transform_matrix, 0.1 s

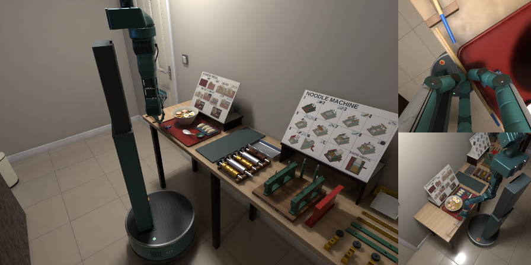R 134 308 59, 8 8 -99, 72 -70 0, 4, tips 0 -7 153, 13 8 153, -7 4 152. Base. Camera -58 -1257 836, 27 82 -50, 94 -33 -5
matrix: 0.694 0.715 0.084 0.134 0.711 -0.699 0.080 0.308 0.116 0.004 -0.993 0.059; gripper: 0.004; thumb: 0.000 -0.007 0.153; index: 0.013 0.008 0.153; middle: -0.007 0.004 0.152
base: 0.000 0.000 0.000

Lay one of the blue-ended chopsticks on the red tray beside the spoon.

matrix: 0.691 0.719 0.071 0.147 0.716 -0.695 0.072 0.266 0.101 0.001 -0.995 0.058; gripper: 0.000; thumb: 0.000 -0.001 0.150; index: 0.004 0.002 0.148; middle: 0.000 -0.001 0.148
